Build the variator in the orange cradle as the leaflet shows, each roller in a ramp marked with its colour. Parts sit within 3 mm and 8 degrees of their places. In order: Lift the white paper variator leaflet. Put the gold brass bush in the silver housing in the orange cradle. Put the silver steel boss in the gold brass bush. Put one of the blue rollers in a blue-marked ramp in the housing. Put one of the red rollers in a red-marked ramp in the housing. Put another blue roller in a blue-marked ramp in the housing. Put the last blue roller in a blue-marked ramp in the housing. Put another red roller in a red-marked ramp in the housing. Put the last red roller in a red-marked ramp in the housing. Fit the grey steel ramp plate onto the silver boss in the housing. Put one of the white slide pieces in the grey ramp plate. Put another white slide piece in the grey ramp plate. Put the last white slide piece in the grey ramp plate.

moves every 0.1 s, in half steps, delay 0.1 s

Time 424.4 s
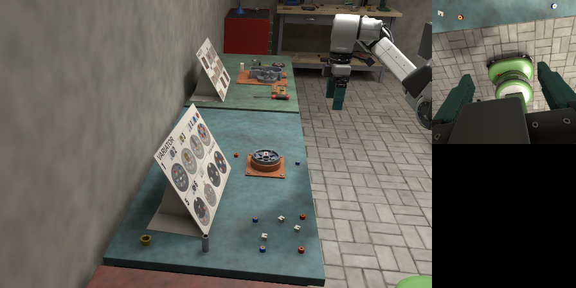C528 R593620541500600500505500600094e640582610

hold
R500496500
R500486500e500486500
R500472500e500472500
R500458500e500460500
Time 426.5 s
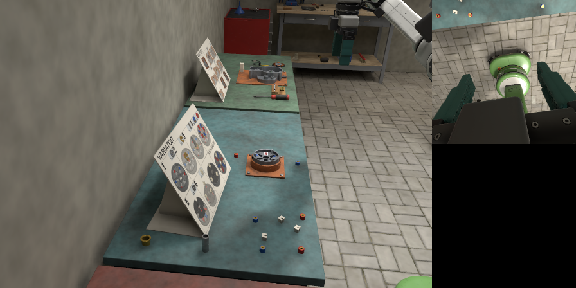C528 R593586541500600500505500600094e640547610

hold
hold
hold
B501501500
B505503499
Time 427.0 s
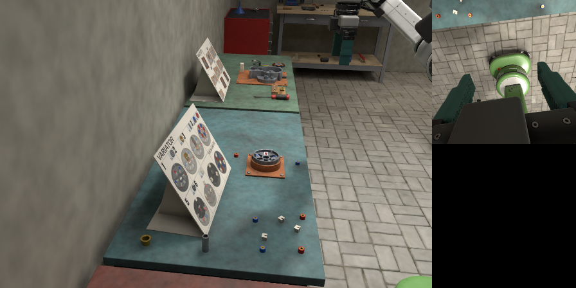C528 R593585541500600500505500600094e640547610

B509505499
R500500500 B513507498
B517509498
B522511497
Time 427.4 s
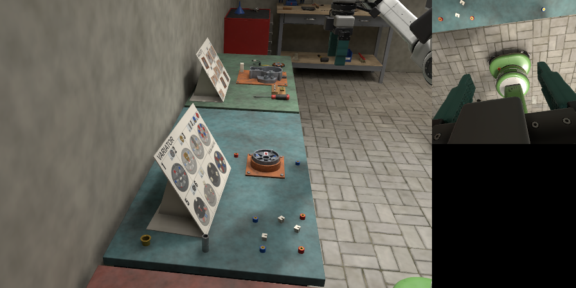C528 R588585540500600500505500600094e637547608

B525514496
B528516496
B531517496
B534518495
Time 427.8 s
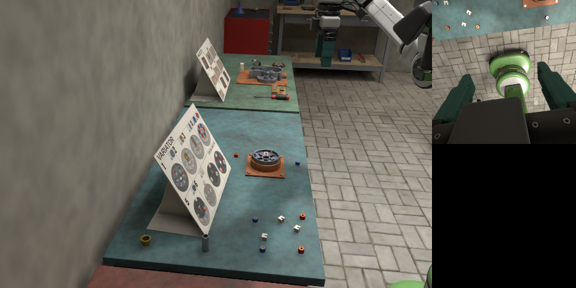C528 R577585536500600500507500600094e627547604

B536519495
B538520495
B540521495
B540522494
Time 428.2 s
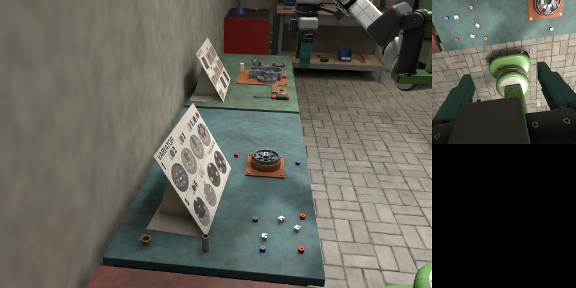C528 R560585531500600500508500600094e611547598

B540522494
B541522495
B540522495
B539521494
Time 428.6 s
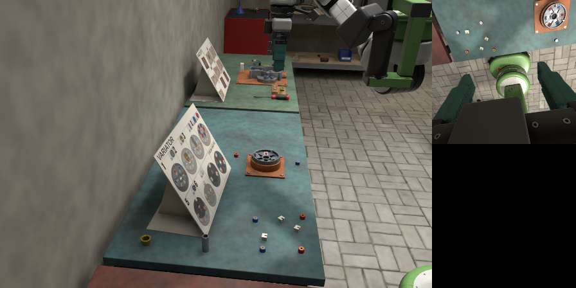C528 R541585525500600500510500600094e594547592

B538520494
B536519495
B533518496
B530517496
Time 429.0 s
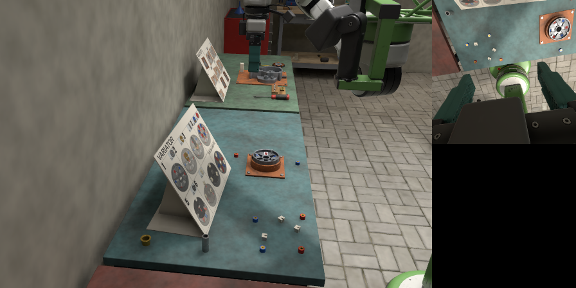C528 R525585521500600500511500599094e578547587

B528515496
B525513497
B520511497
B516509498
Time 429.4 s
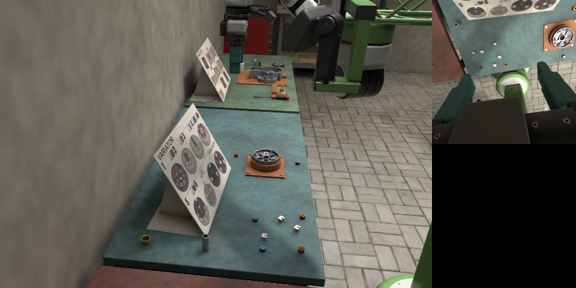C528 R512585518500600500512500599094e566547583

B513507498
B509505499
hold
hold
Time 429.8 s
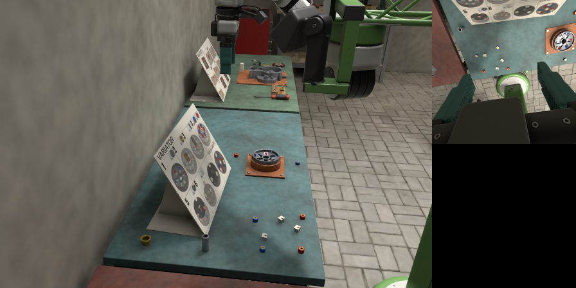C528 R507585516500600500513500599094e560547581

hold
hold
hold
hold
R492500504501508498460
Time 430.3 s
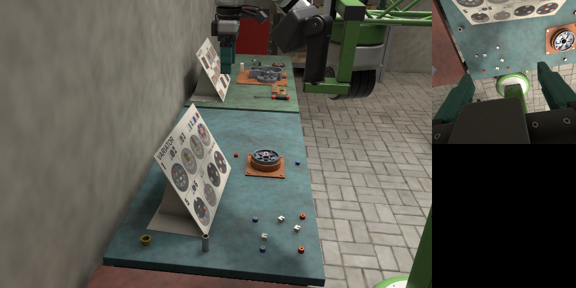C528 R508585516500600500513500599094e560547581

R483500510502520494460
R467498518502540487460
R451500526503556482500
R440504533504568478500e464482475
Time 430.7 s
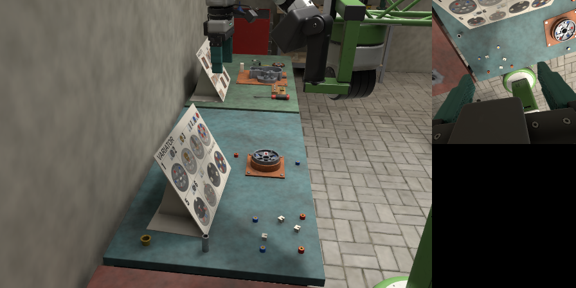C528 R503585519507600501533497594091e559545579

R435510537501574476460e450508483
R432524537496576475463e451522489
R431542536492576477500e458526493
R432560537488576479500e466534499
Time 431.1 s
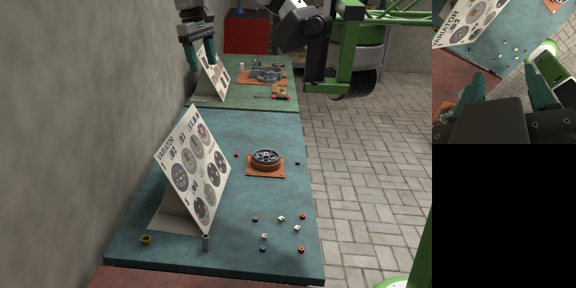C528 R489589527524597491575488565055e549545575

R431572539486576479500e471544506
R431582539483576482500
R431584536481574486500
R438586533480568490500
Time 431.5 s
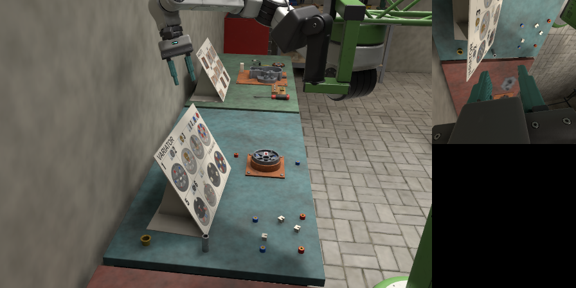C528 R474604535526590466596479518040e542553575

R443584530482562494500
R458572523487546498500
R472558514490528500500e504536511
R486540505494514501500
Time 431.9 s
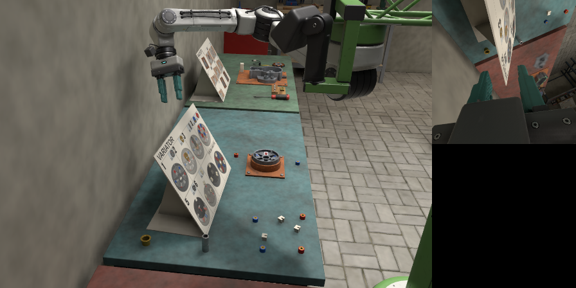C528 R464619540515585449595474485040e541567579

R496524502
R500510500500500503500
hold
hold
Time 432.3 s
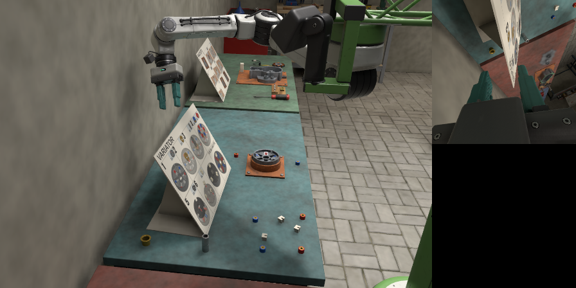C528 R463625541511584446594474480040e541570580

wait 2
R505508494499500494500
R510518487497498488500
R512528484496498482500
R513534482497500478500
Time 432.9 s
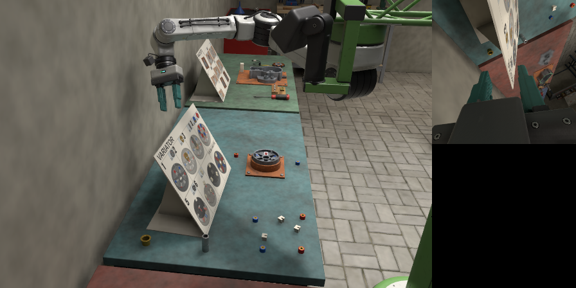C528 R464627540515583446593470480040e540571579

R512534481495500476500
R510532483496500479500
R508526486496500482500
R507516490497500488500
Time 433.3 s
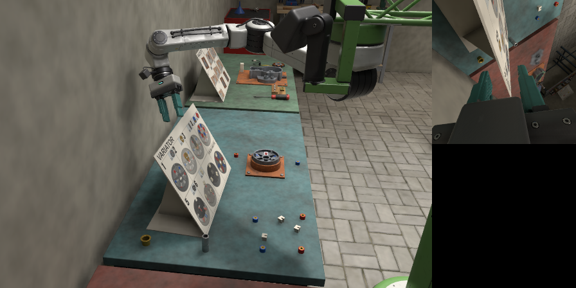C528 R466634536528577443588455482040e534576576

R504508495
hold
hold
R500500500500500500460
hold
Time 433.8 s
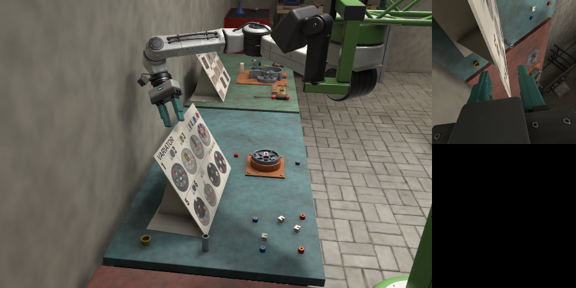C528 R467637535532575442585450483040e532579575

hold
hold
hold
hold
hold
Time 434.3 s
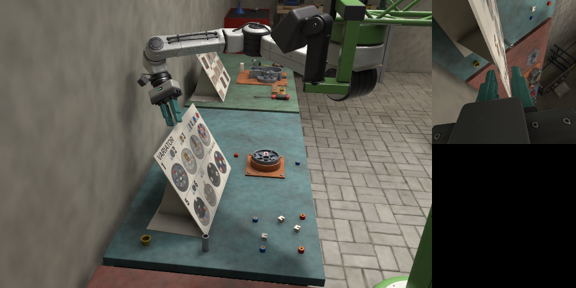C528 R467637535532575442585450483022e532579575

hold
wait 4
R500498500500500500540
hold
hold
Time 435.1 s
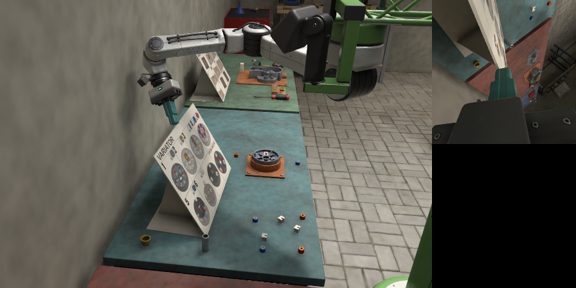C528 R467637535532575442585450483000e532579575

hold
hold
hold
hold
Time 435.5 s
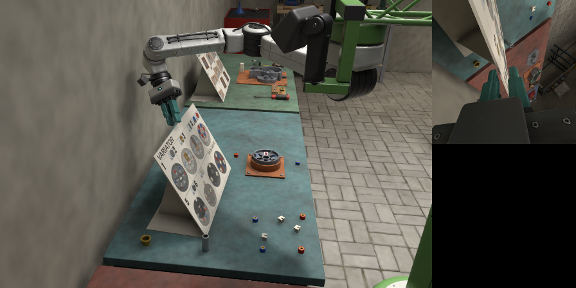C528 R467636535532575442585450483021e532579575

hold
hold
hold
R503506500
R507514500
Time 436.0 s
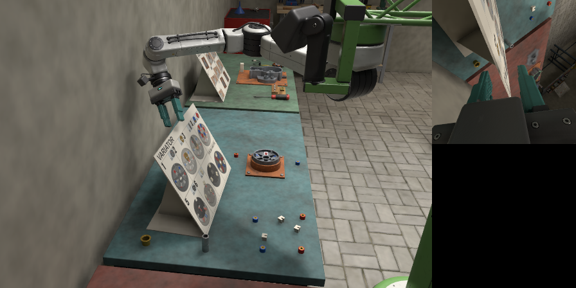C528 R467636535532575442585450483040e532579575

R509524502
R510528503e504510505
R510530503e505504504
R510526503e506508505
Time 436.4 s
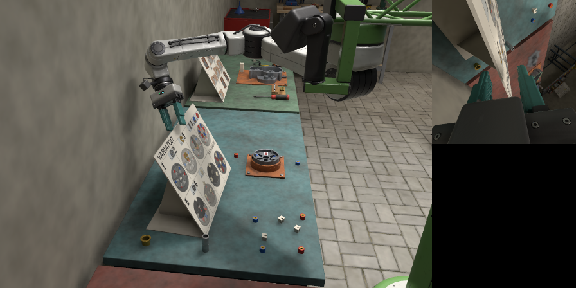C528 R468641535532575442585450483040e533581576

R509518502
R504508501
hold
hold
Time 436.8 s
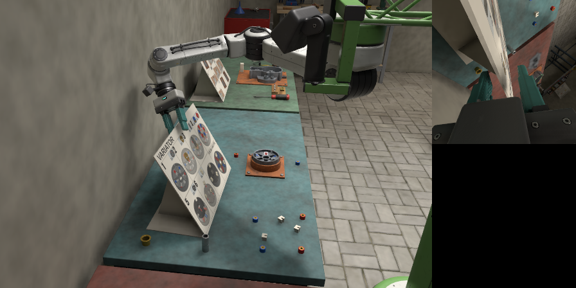C528 R470645535532575442585450483040e534582577

R500500500500500500460
hold
hold
hold
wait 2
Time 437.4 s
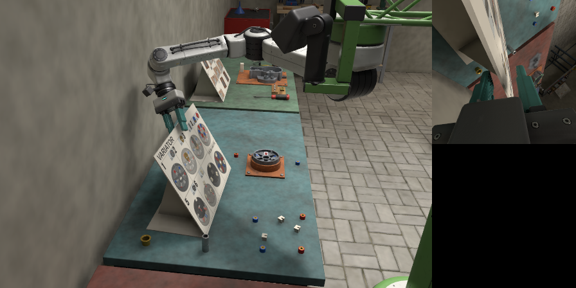C528 R470645535532575442585450483031e534582577

hold
hold
hold
hold
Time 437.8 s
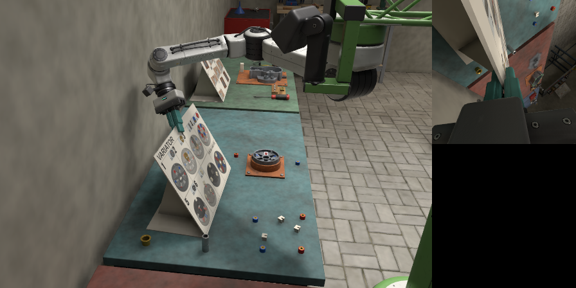C528 R470645535532575442585450483007e534582577

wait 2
R507494498
R512486497
R515478496
R516472499501500498500
R510476507501502498500
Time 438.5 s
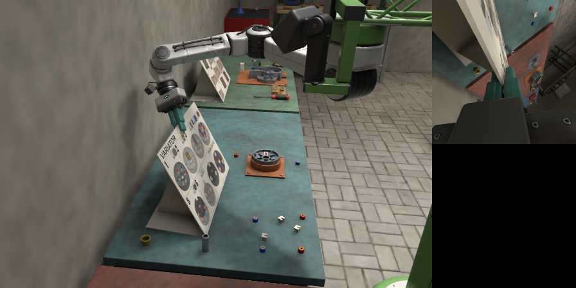C528 R472643535532575442585450482007e536581578

R502484517498504499500
R496494525498506499500
R494500528500506497500
R495506524501504498500
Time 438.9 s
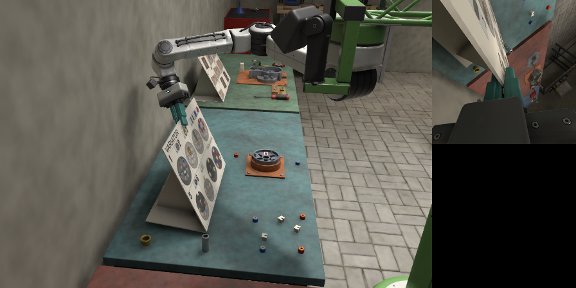C528 R473640538531575441584450480007e538579579

R495512514500502500500
R488518509500502500500
R484520505
R485516504
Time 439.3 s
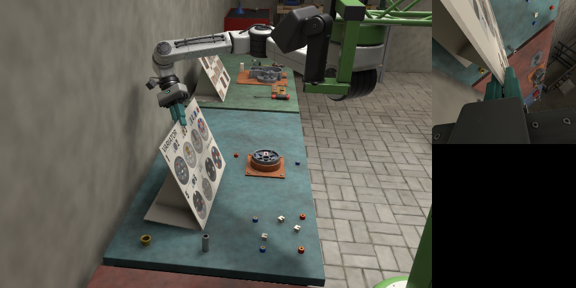C528 R471642542529575441584450478007e537581579

R492510501
R497504500
R498502499
hold
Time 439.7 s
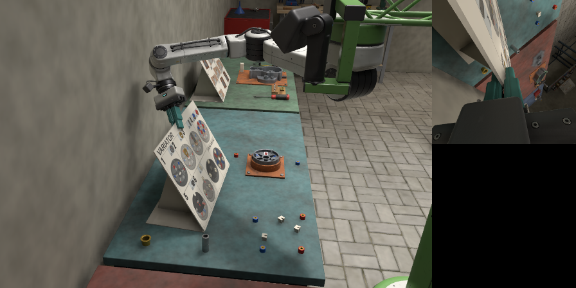C528 R469645542530575441583449478007e535583577

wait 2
R500498500502500501533
R499498502500500503500
R498490506502500507500
R497480510503500512500
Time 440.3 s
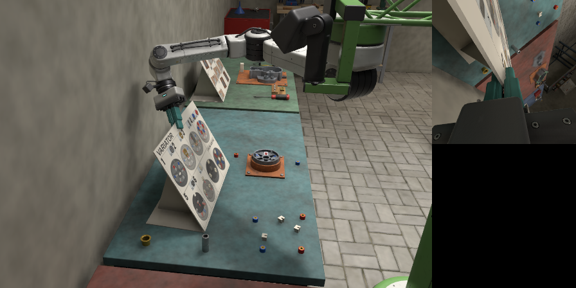C528 R468645542529575441584450478008e535583577

R494472515507500518500e525472514
R491466518506500522500e524468515
R490464517506500522500
R492466517504500521500
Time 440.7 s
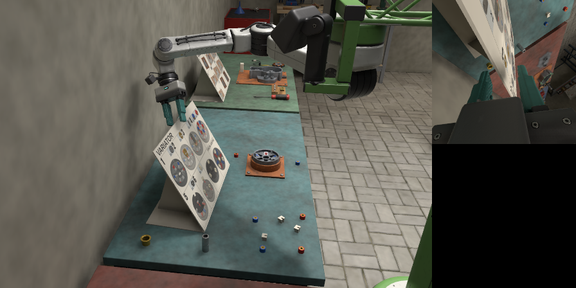C528 R467640545520580444589461477040e540578580

R493474512502500517500
R494480511503500512500
R499480504510502507500
R507476500519504504500
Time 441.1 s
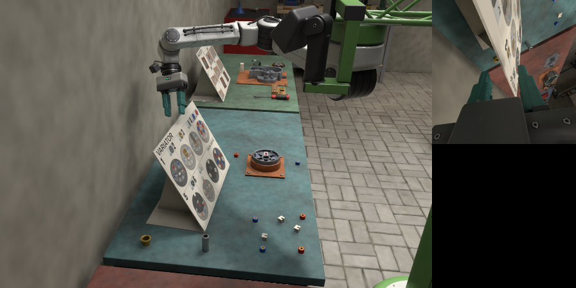C528 R465634548510584446593473476040e545575582

R514478495535506504500
R519484494549510504500e521408486
R522490494557508507500e517402478
R524496495557506507500e509436482
